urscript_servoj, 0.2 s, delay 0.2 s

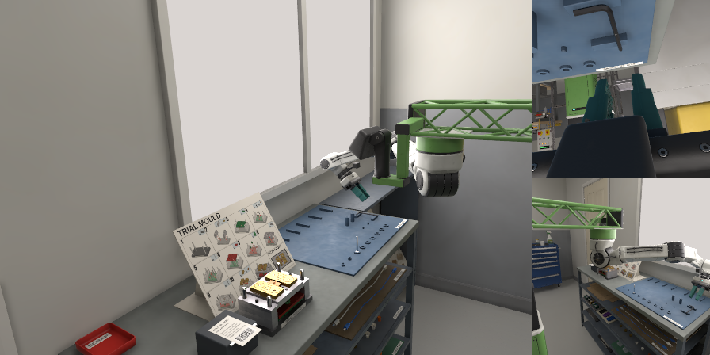R joints 55 100 -117 67 116 -114 6, 732 -347 102, -71 0 -71, 0 -100 -1, 24. Torso joints 385. Base. Camera -3 1361 717, 58 -77 -26, -80 -59 -6
servoj([0.9578, 1.7397, -2.0498, 1.1730, 2.0196, -1.9907, 0.1070])
rq_move(189)
set_torso([0.385])
set_base([0.000, 0.000, 0.0000])

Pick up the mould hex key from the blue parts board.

servoj([0.9221, 1.7428, -2.1412, 1.1478, 2.0540, -1.9287, 0.0751])
set_base([0.000, 0.000, 0.0001])
